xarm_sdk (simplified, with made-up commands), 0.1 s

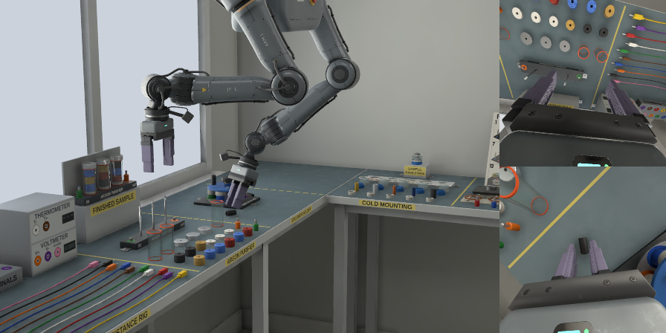R 190 -89 39, 22 36 -91, 85 -53 0, 27. L 200 350 247, 0 0 -100, 0 100 0, 94. Base. Camera -930 2206 662, 41 -89 -19, -91 -42 -1
right.set_servo_cartesian([189.7, -88.8, 39.5, -179.7, -24.8, 57.8])
right.set_gripper_position(241)
left.set_servo_cartesian([199.9, 349.8, 246.6, -180.0, 0.0, -180.0])
left.set_gripper_position(850)
base.move(0.0, 0.0, 0.0)

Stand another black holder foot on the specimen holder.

right.set_servo_cartesian([190.1, -89.7, 23.5, -179.8, -24.8, 57.8])
left.set_servo_cartesian([200.4, 349.9, 246.7, -180.0, 0.0, -180.0])
base.move(-0.2, -0.1, 0.0)
